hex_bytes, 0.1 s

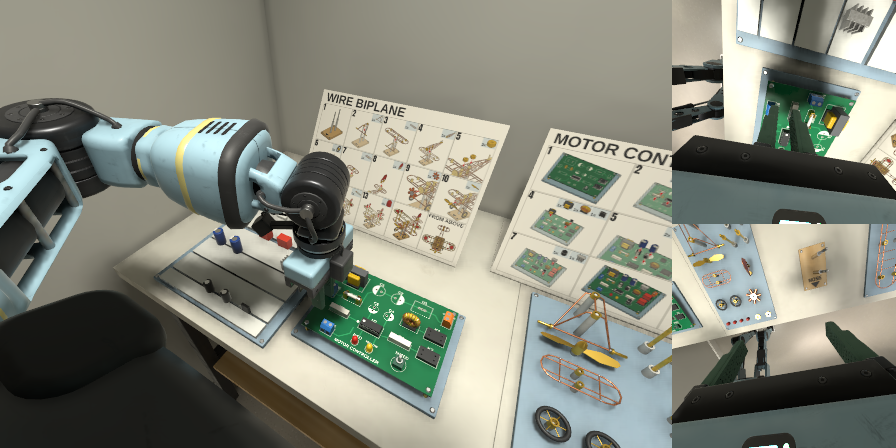R 491 167 -17, 0 100 0, 85 0 -52, 110. L -21 415 298, 0 100 1, 51 -1 86, 17. Base. Head 31 41. Camera 491, 0 66 75, 100 0 0

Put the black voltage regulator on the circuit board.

800800800800800800000914787805800800800D7E800800800800800
